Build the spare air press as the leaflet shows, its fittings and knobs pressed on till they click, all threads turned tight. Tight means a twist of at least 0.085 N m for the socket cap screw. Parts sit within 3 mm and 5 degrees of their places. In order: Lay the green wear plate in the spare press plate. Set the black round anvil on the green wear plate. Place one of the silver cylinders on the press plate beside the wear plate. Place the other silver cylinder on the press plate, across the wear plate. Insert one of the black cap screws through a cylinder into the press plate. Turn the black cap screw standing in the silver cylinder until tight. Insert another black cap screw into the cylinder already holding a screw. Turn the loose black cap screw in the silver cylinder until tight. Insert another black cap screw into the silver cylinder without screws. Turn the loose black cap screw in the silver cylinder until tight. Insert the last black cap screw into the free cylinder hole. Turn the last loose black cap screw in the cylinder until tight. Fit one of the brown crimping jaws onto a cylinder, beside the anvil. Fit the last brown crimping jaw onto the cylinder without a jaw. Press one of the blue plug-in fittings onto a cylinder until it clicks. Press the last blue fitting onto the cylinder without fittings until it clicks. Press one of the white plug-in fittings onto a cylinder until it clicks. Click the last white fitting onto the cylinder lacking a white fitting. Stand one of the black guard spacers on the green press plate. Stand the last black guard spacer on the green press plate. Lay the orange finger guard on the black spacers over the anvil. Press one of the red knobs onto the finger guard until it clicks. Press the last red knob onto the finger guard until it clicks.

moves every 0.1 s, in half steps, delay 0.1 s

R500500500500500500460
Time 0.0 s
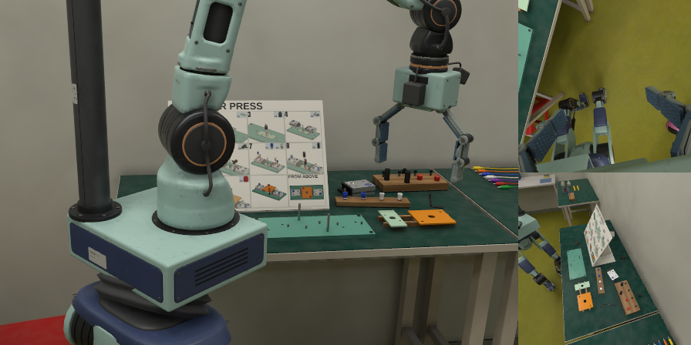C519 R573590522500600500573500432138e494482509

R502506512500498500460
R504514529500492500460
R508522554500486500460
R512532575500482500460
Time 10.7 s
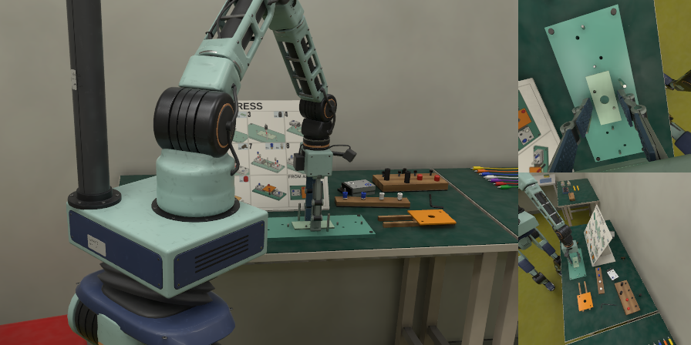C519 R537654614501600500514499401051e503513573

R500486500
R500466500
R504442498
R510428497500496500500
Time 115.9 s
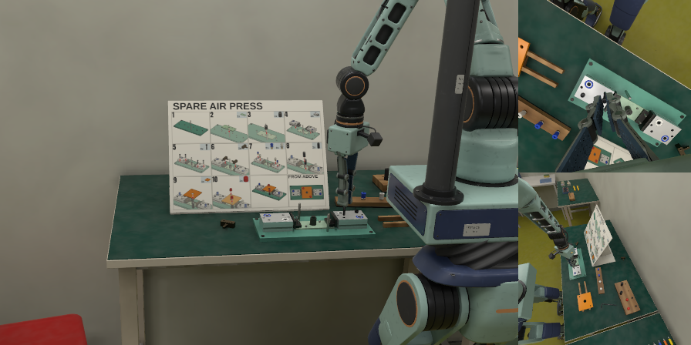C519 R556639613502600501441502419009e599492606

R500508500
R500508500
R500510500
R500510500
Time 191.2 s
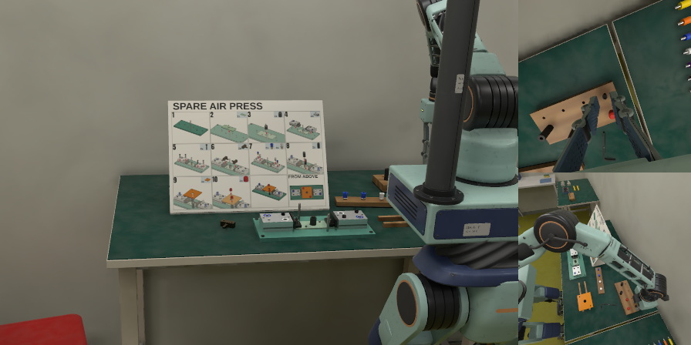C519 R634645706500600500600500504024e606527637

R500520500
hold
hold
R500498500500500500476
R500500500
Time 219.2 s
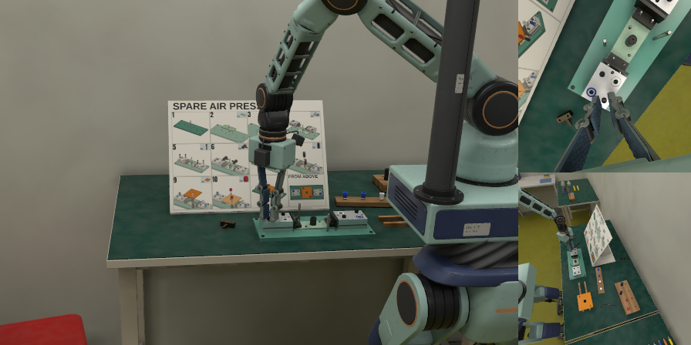C519 R512647607500600501587500451016e541511556

R499500502500386500500
R500500500500386500500
R500500500501386498500
R500498500501386498500e515490535
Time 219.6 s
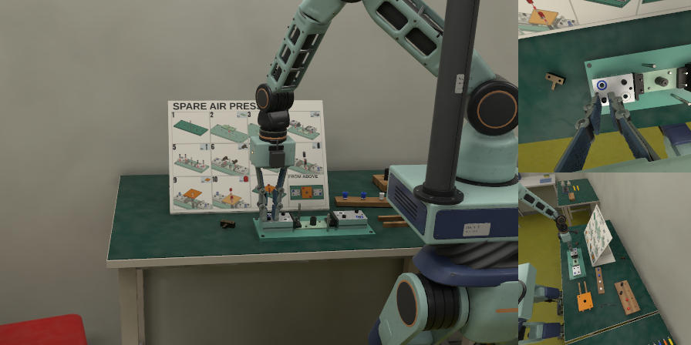C519 R512647607500600501593500536016e545507565

R500500500498388499500
R500500500498384499500
R500500500500386500500
R500500500500386500500e517494531
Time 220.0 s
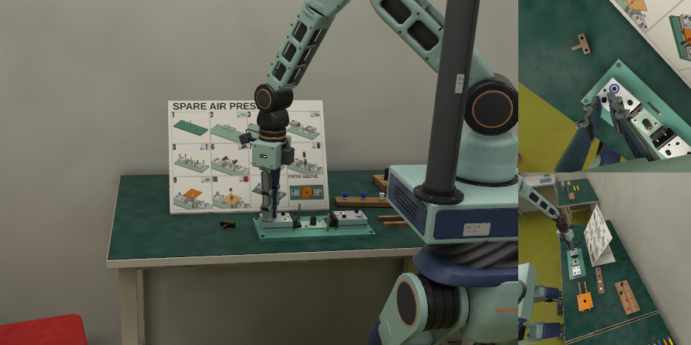C519 R511647607501600500532500595016e549504574

R500500500500386500500
R500500500500388500500
R500500500500386500500
R500500500500386500500
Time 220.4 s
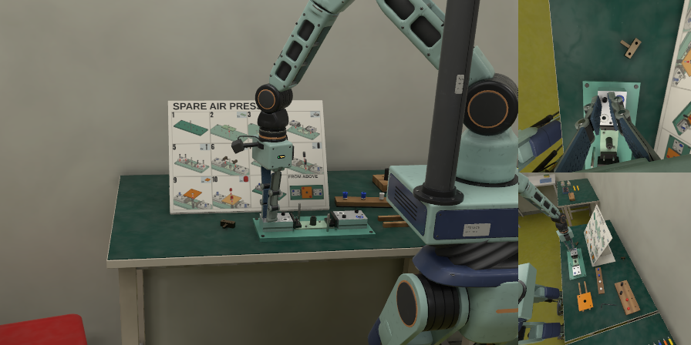C519 R511647606500600500448500585016e553503581

R500500500500386500500
R502500501500384500500
R502500501500386500500e516504533
R500502500500388500500
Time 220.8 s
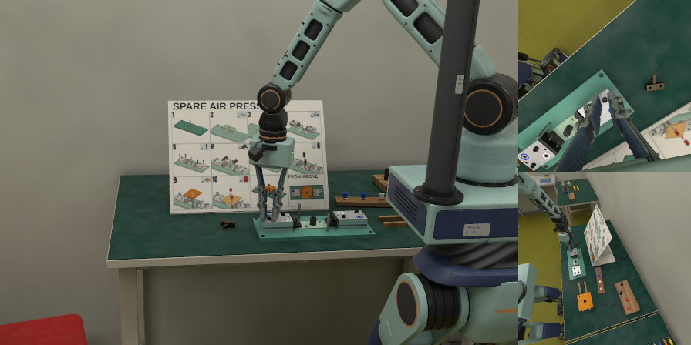C519 R511647606500600500401500514016e558503591

R499504497500388500500
R500502500500386500500
R500500500500384500500
R500500500500386500500
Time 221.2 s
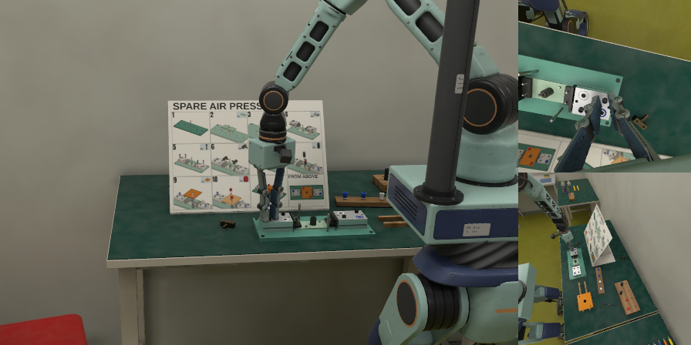C519 R511647606500600500426500433016e562505599

R500502500500412500484
R500502500500458500500
R500500500
hold
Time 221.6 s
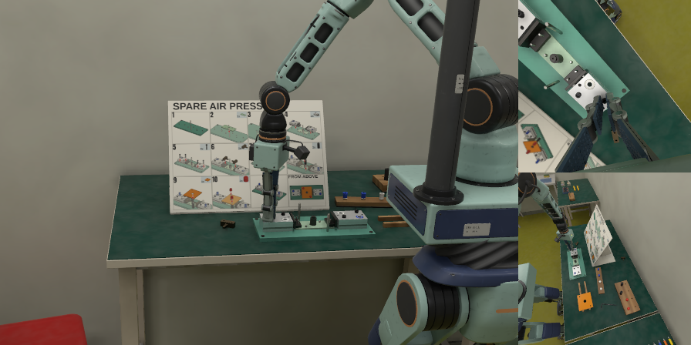C519 R511647606500600500469500405009e565507605

hold
hold
R500500500500528500500e492494483
R500500500500574500500
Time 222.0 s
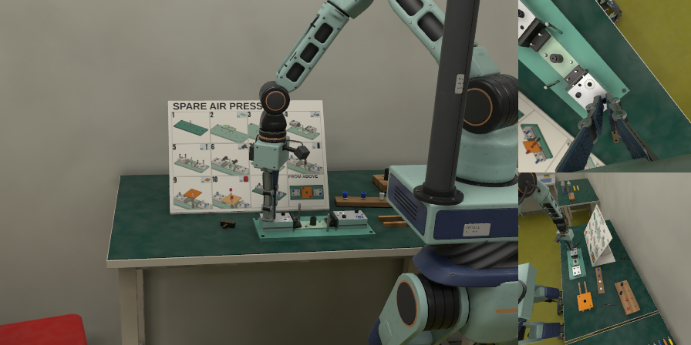C519 R511647606500600499466499406009e565508605

R500500500500606500500
R502500501500616500500
R502500501500616500500
R502498501501616498500e476490455
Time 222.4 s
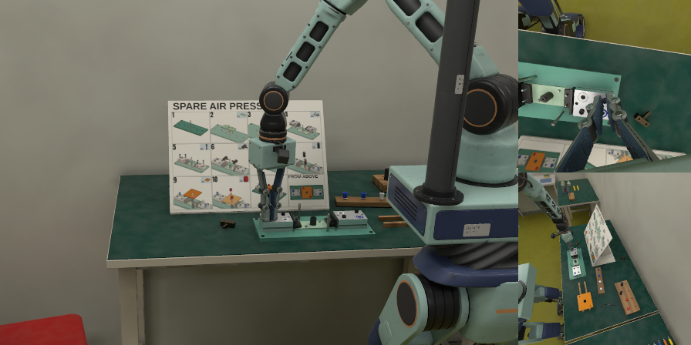C519 R511647606499600499409499458009e562505598

R502498501501614498500
R502498501500614500500
R502498501500618500500
R502498501501616498500e476498455
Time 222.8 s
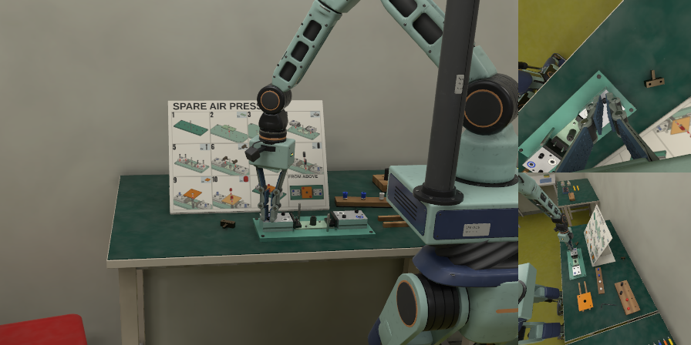C519 R511647606499600500410500544009e557504590

R502498501501614498500
R502498501500614500500
R502498501500616500500
R503498499500616500500e480504456
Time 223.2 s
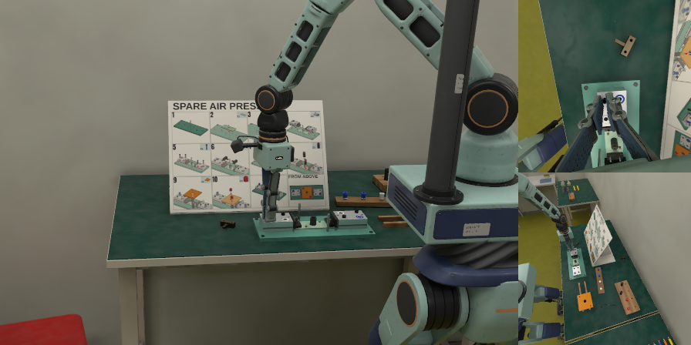C519 R511647607500600500477500597009e553504581

R503498499500614500500
R503498499500616500500
R503498499500616500500
R503498499500616500500e478512454
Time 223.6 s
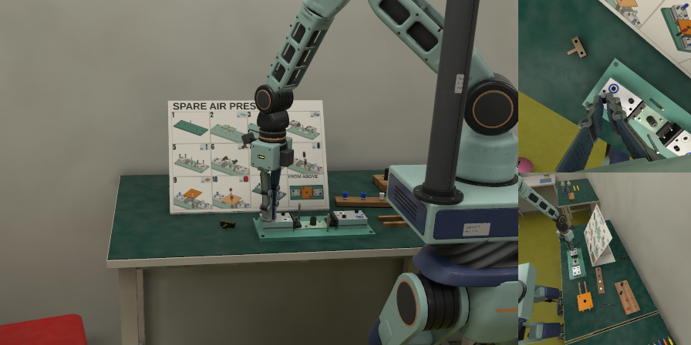C519 R511647607500600501561500579009e549505573

R503498499500616500500
R503500499500616500500
R501498498500598500500
R501498498500566500500
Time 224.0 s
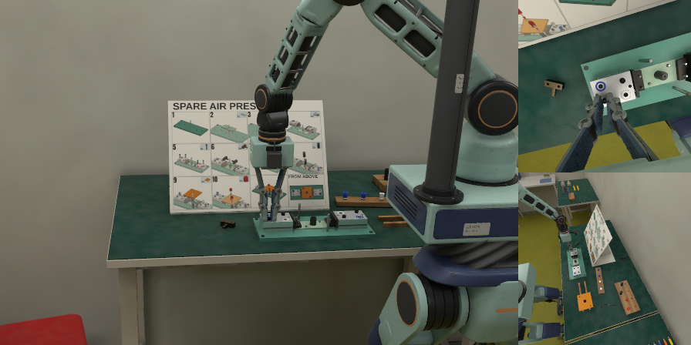C519 R511647607501600500600500496009e543508562

R501498498500544500500
R501500498500538500500e493508482
R501500498500538500500
R501500498500538500500
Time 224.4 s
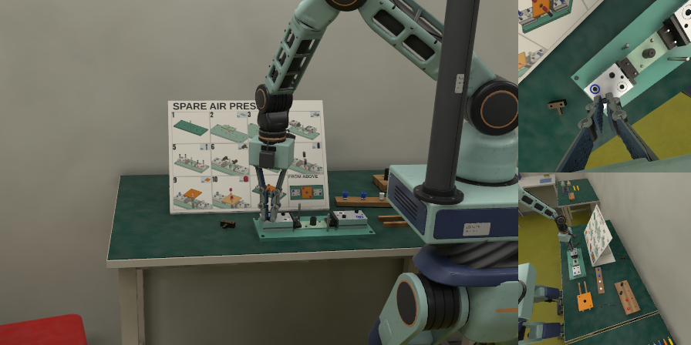C519 R511647607500600501595500468008e542510559

R501500498500528500500
R501500498500512500500
hold
R501500498500500500500
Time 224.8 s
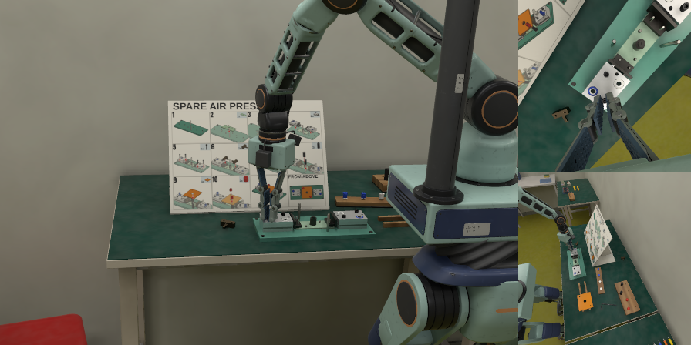C519 R511647607500600501588500453008e541511557

hold
R501500498500510500500
R501500498500526500500
R501500498500538500500
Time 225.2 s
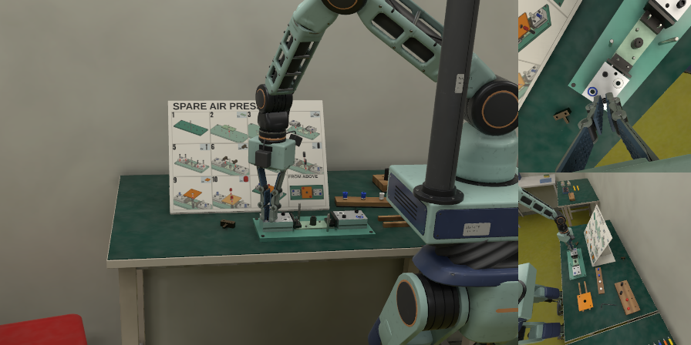C519 R511647607500600501585500447008e541511557

R501500498500542500500
R501500498500542500500
R501500498500542500500e493512482
R501500498500544500500
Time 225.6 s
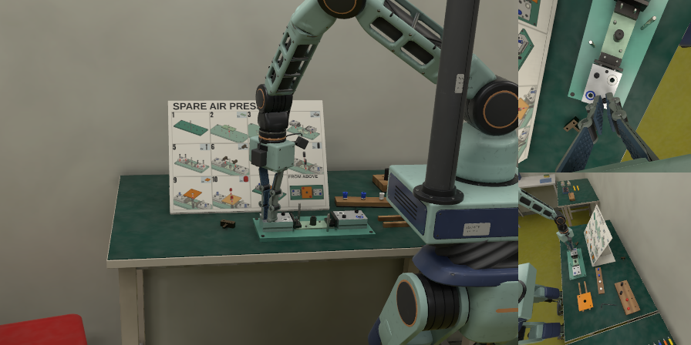C519 R511647607500600501564500423008e540512554

R501500498500542500500
R501500498500542500500
R501500498500542500500
R501500498500544500500
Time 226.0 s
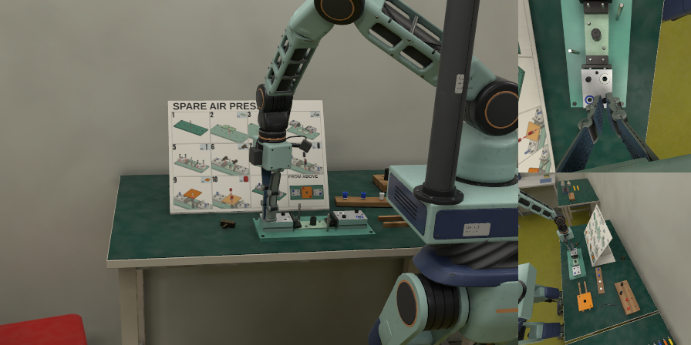C519 R511647607500600501532501405008e538515550

R501500498500544500500e493514482
R503500499500542500500
R503500499500542500500
R501500498500542500500
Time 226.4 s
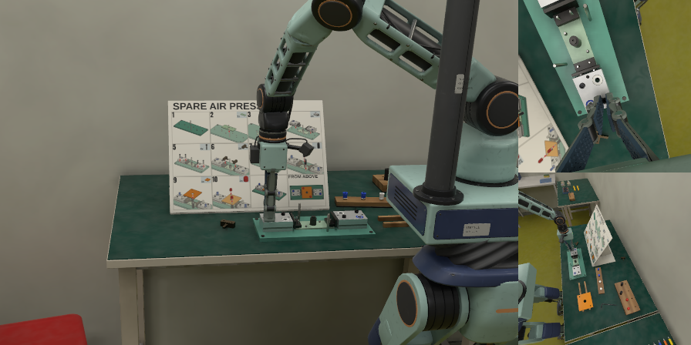C519 R511647607500600501504501400008e537517547

R501500498500542500500
R500500500500544500500
R500500500500490500500
hold
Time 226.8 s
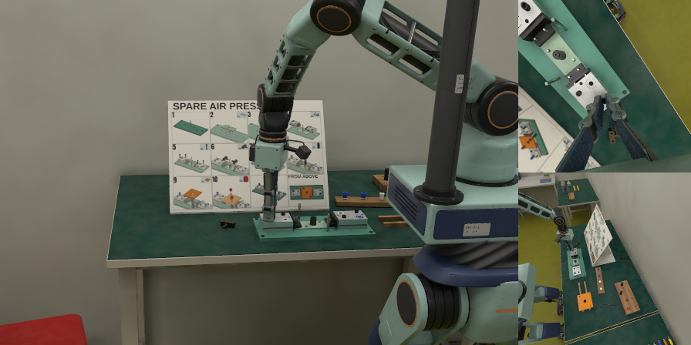C519 R511647607500600501477501403008e536519545

hold
R500500500500500500500
hold
R500500500500504500500
R500500500500514500500
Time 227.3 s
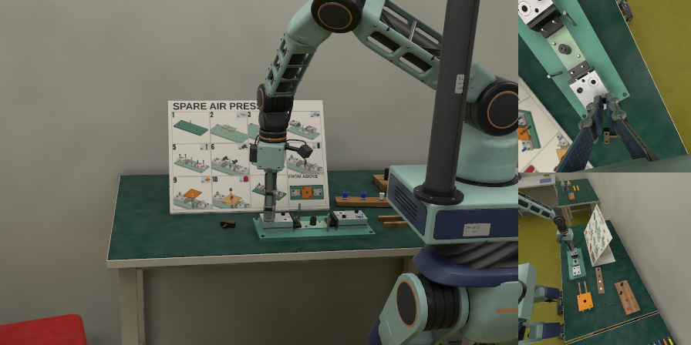C519 R511647607500600501488501401008e537518546

R500500500500526500500
R500500500500532500500
R500500500500530500500
R500500500500518500500
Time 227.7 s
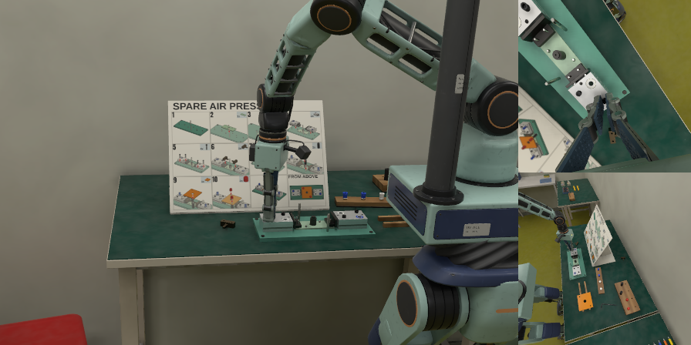C519 R511647607500600501472501404008e537519545

hold
hold
R500500500500500500510
R500500500500500500509
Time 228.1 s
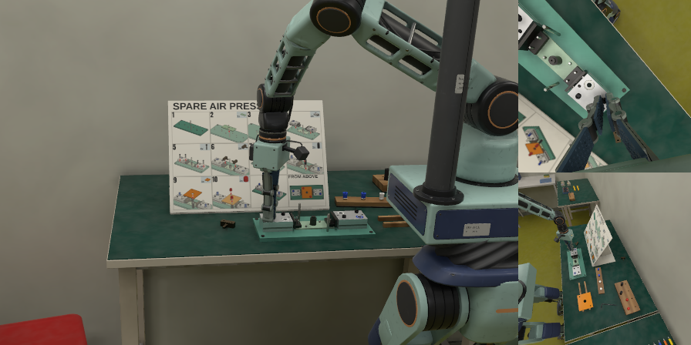C519 R511647607500600501465501406008e536519545

hold
hold
R500496500e499502493
R500480500e505494489
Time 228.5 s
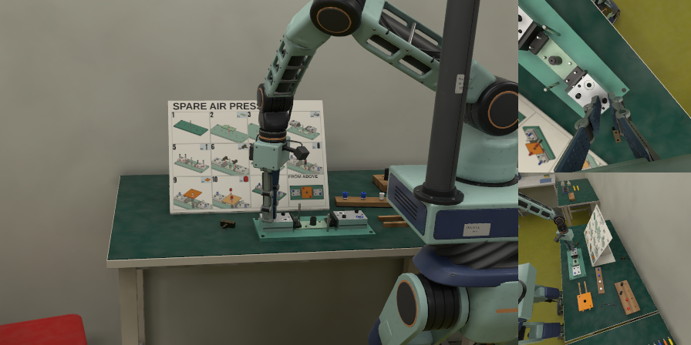C519 R511647607500600501465501406017e536519545

R497462501500494500500
R485452504500474500500
R473452508500454500531
R464472508500438500500
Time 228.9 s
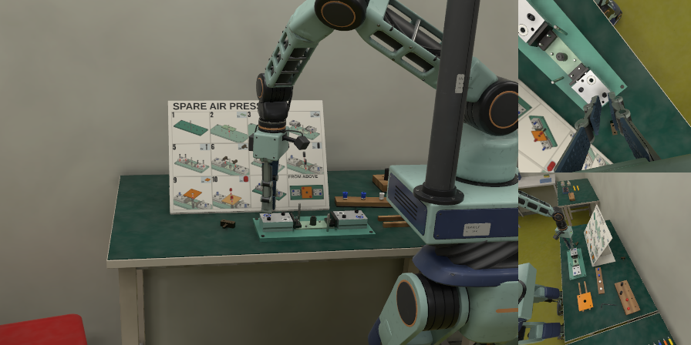C519 R510640607500600501473501404017e539516543

R459492509500430500500
R456500512500426500500e492508525
R458500512500426500500
R458500510500426500500
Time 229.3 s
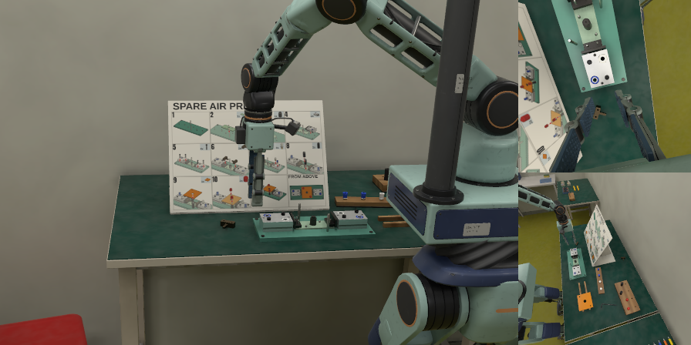C519 R501636610500600501524501403048e539515548

R458500512500428500500
R456500512500426500500
R457504510500428500500
R464520508499436502500
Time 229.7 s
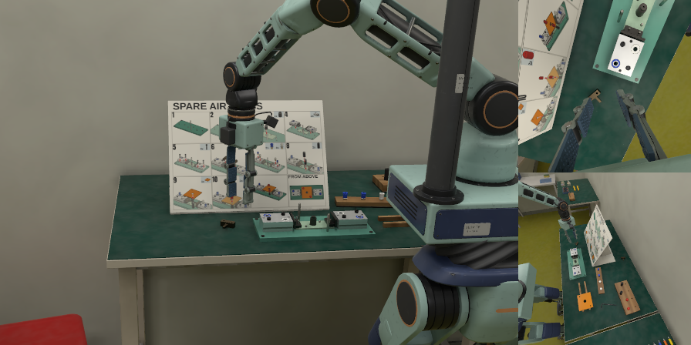C519 R492636612501600500572500431048e537516555

R470536509499448502500
R482542506501470503500
R493538501e488524503
R500520500
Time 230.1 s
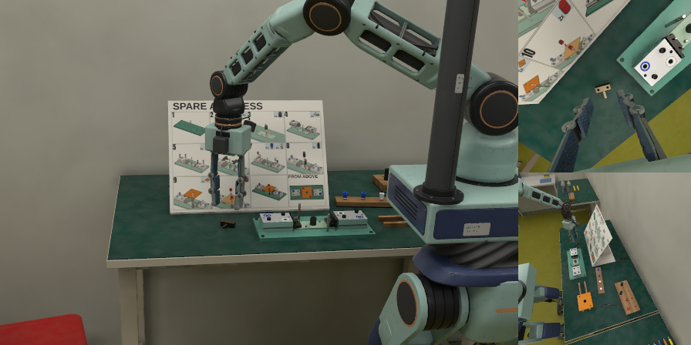C519 R485643614500600500593500463048e535522561

R500506500500500500500
hold
hold
R501516503
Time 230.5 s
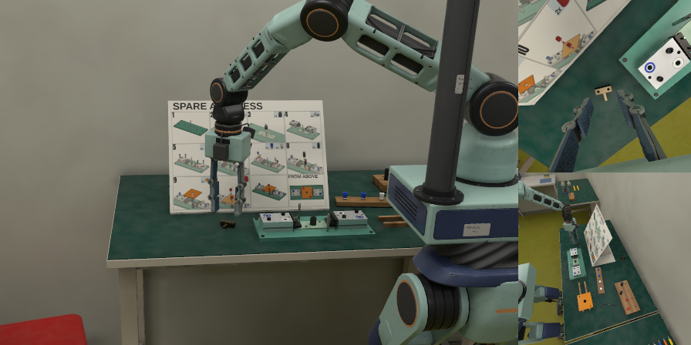C519 R485646614500600500593500464048e533524561

R501532507500502500500
R501538507
R501532503
R503520499
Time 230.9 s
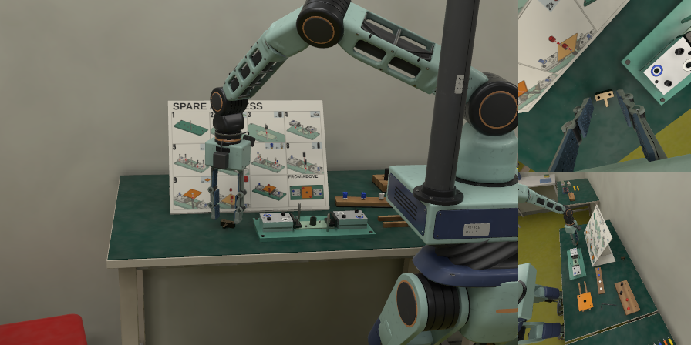C519 R486652615500600500593500463048e532527563

hold
hold
R500498500500500500460
R500500500500500500460
R500500500500500500460
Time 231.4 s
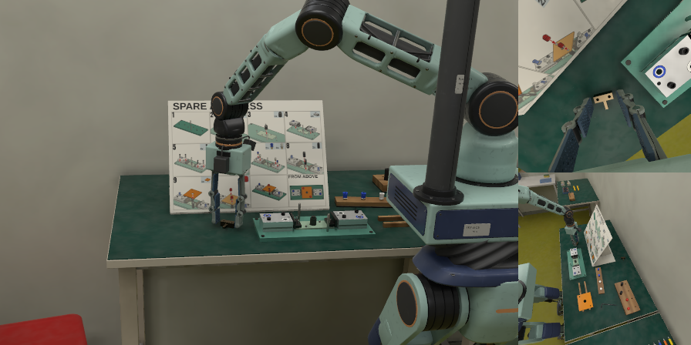C519 R486654615500600500593500463048e531528563

R500500500500500500460
hold
hold
hold
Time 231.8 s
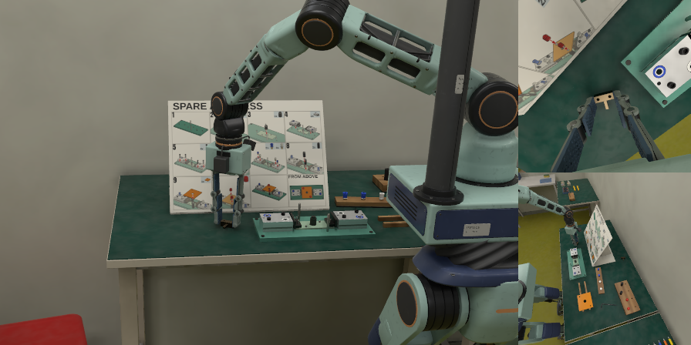C519 R486654615500600500593500463036e531528563

hold
R500480500
R500456500
R506428501500504500500
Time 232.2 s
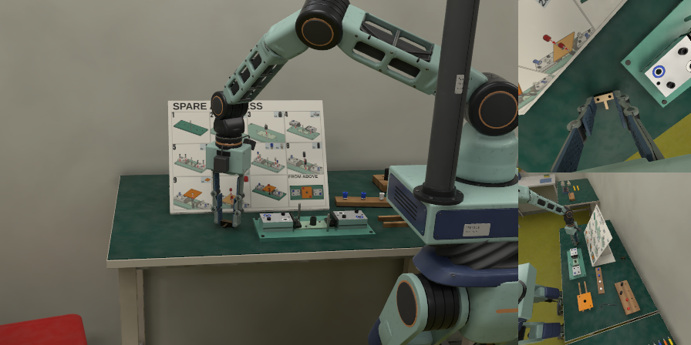C519 R486653615500600500593500463035e532527563

R520414500500510500500
R555430500498526499500e534440477
R588458498498542499500e534446476
R607482500499552497500
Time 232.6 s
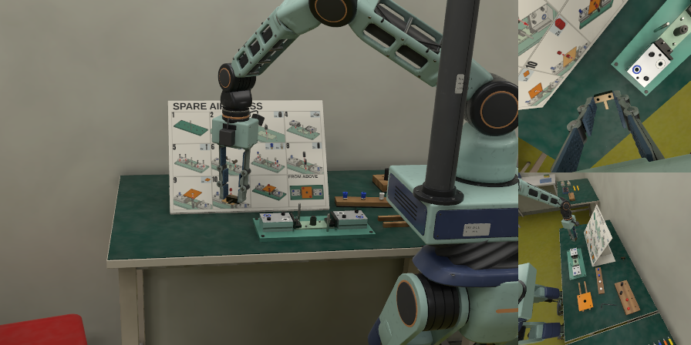C519 R494636615499600500587501450035e540512558

R613496501499556497500
R613502501499556497500
R617502500499556497500
R617502500499558497500e528470497
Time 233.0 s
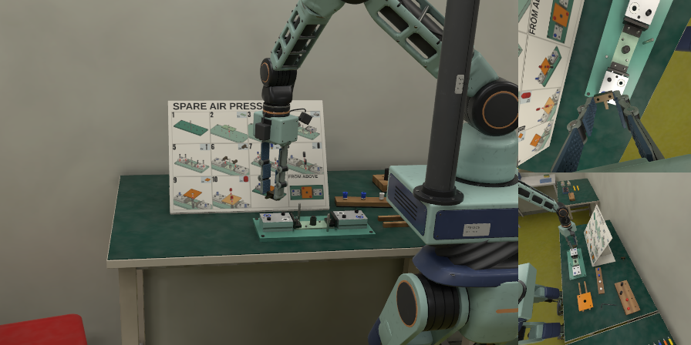C519 R516634615499600500563500422035e546505557

R611502500499556497500e522478501
R600514500499548497500e513486510
R584528501501540498500e503498519
R548536501501524498500e491512522
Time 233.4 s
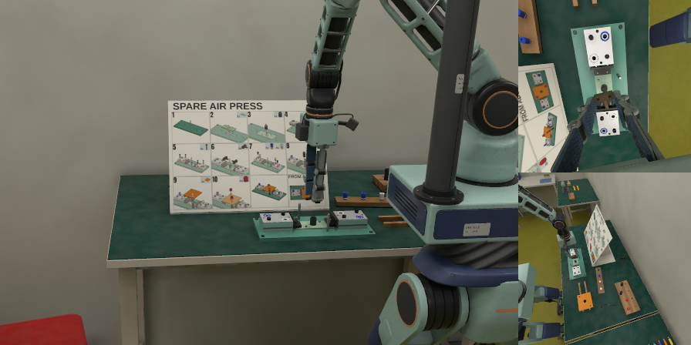C519 R541635614500600500526500403035e552499558

R517538501e482520521
R502524501
R500506500500500500500
R498502499
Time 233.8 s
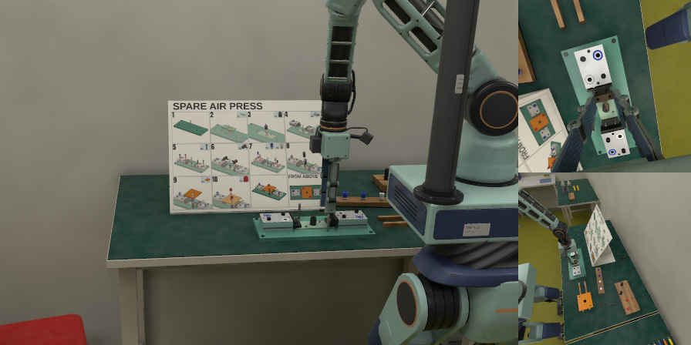C519 R547642615501600499515499401035e550502562

hold
hold
R500504504
R501508509503500499500
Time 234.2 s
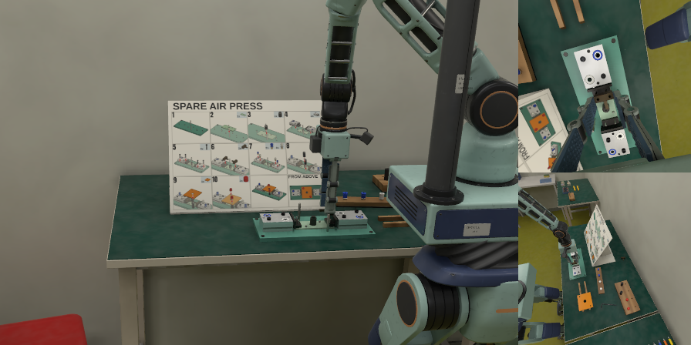C519 R547642615500600499515499401035e550502562

R501510509
R501510503
R500508500502500501500
R500510500
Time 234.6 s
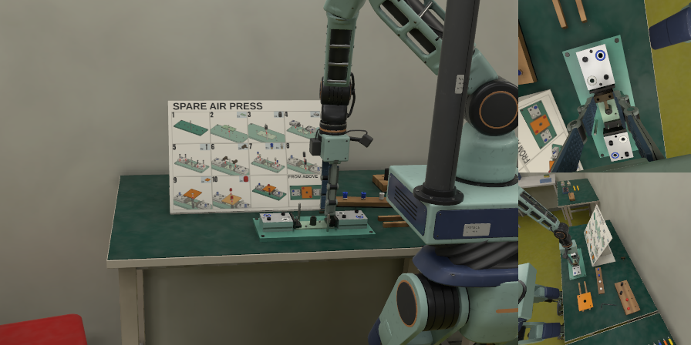C519 R547644616501600501515501401035e548503563

R500510500
R500510500
R497508501
R500508500
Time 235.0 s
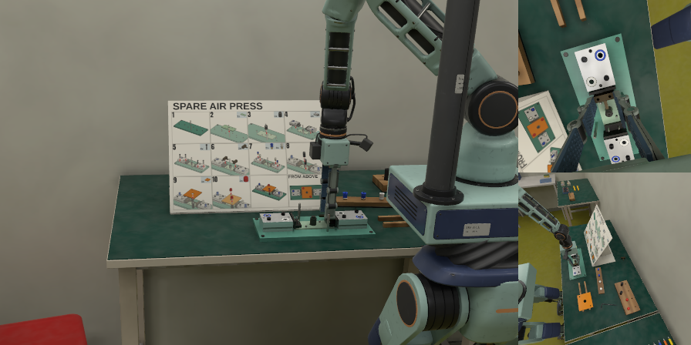C519 R547647616501600501515501401035e547504565

R500510500
R500510500
R500508500
R500500500
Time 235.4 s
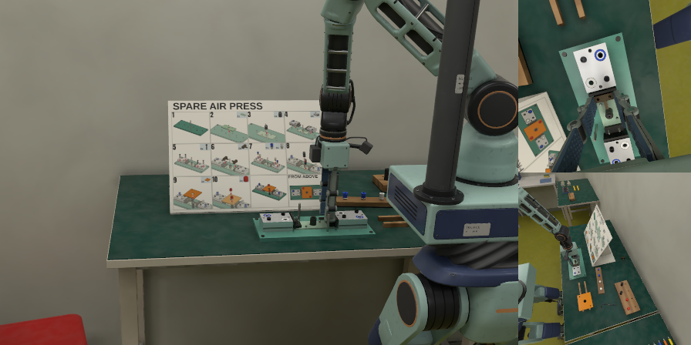C519 R547648616501600501514501401035e547505566

hold
hold
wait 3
R498500499500500500510
R498500499500500500505
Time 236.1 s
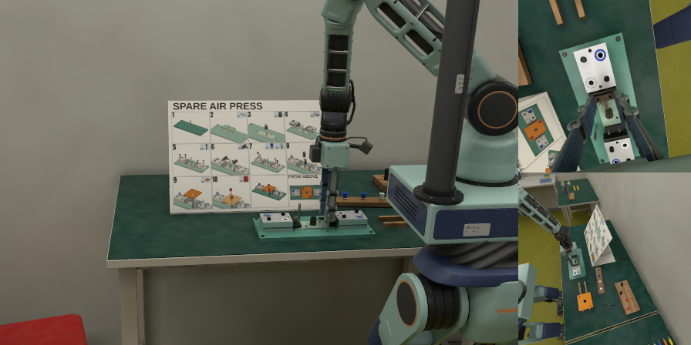C519 R547648616501600501515501401035e547505566

hold
hold
R499496497
R500480496
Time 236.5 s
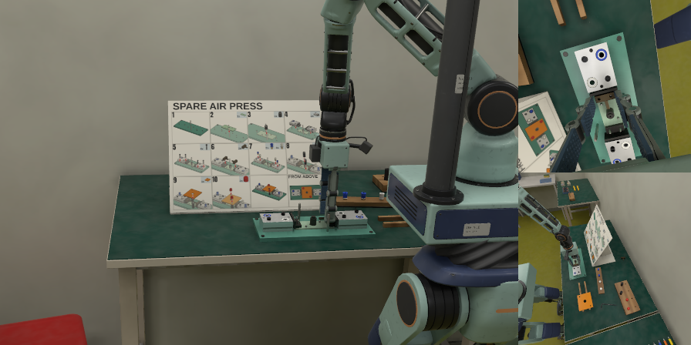C519 R547648616501600501514501401040e547505566

R503458499500496500500
R515446520500480500500
R532448542500460500508
R545470563498440499500
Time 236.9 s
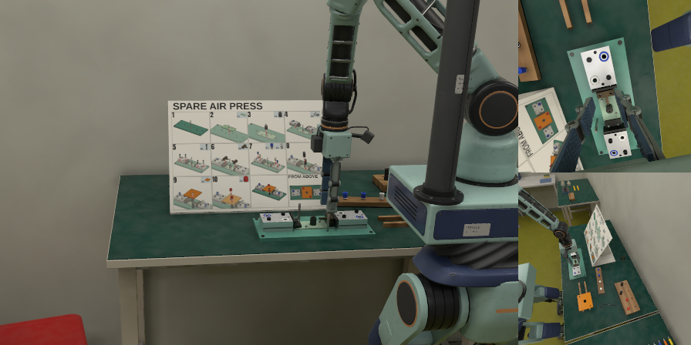C519 R549640618501600502521501402041e551500564

R554490573498428499500
R557498579500422500500
R559500580501420498500e532500577
R559500580501422498500e532506573
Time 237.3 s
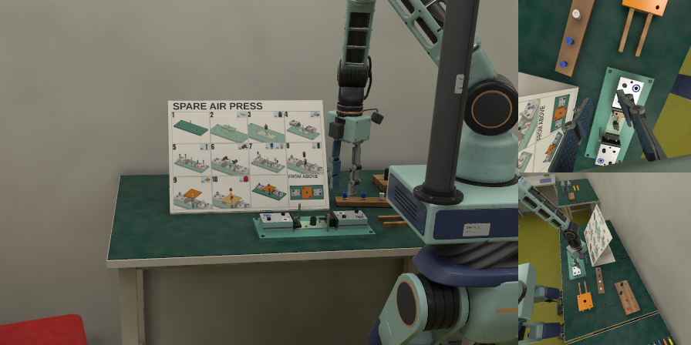C519 R560636633500600500567500426048e560496579

R557500579500422500500e537506570
R557500579502422501500
R553500579503420499500
R542498584503420499500
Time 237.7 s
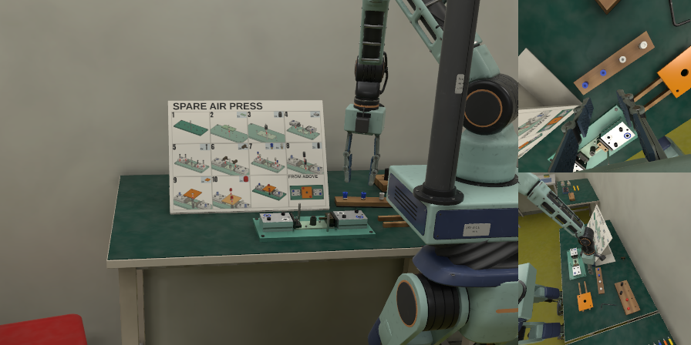C519 R572636650500600500597500476048e568498595

R527498584500422500500
R511500585500422500500
R497500588503422499500
R484498589503422499500e512538549
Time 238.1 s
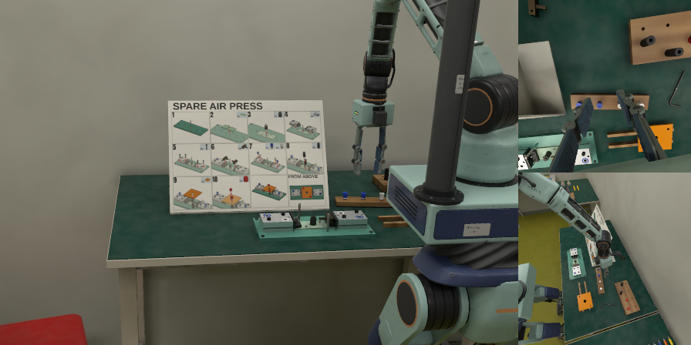C519 R579636669500600500593500536049e576502608

R474498591502422501500e509544550
R469500591500424500500
R466500590502424501500
R443500582502428501500
